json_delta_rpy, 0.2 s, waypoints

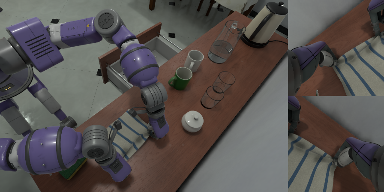R 625 151 865, -24 3 -97, 97 2 -23, 0, tips 15 36 125, 17 50 125, 6 45 63, -10 43 55. L 613 327 869, -31 -3 -95, -95 2 31, 0, tips 16 -48 124, 16 -64 125, 6 -45 63, -10 -43 56. Camera 728 101 1545, -32 41 -85, 70 71 8

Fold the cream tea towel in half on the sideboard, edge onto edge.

{"right": {"position": {"x": -0.1, "y": -0.1, "z": -0.2}, "thumb": {"thumb_x": 1.0, "thumb_y": 12.8, "thumb_z": -4.2}, "index": {"index_x": 3.2, "index_y": -14.6, "index_z": -6.1}, "middle": {"middle_x": 0.0, "middle_y": 0.0, "middle_z": -0.1}, "ring": {"ring_x": 0.0, "ring_y": -0.4, "ring_z": 0.3}}, "left": {"position": {"x": 3.1, "y": -0.1, "z": 3.0}, "grip": 0.12, "thumb": {"thumb_x": -1.0, "thumb_y": 25.0, "thumb_z": 1.0}, "index": {"index_x": -1.0, "index_y": -10.0, "index_z": 0.0}, "middle": {"middle_x": 0.0, "middle_y": 1.0, "middle_z": 8.0}, "ring": {"ring_x": 0.0, "ring_y": 3.0, "ring_z": 9.0}}}
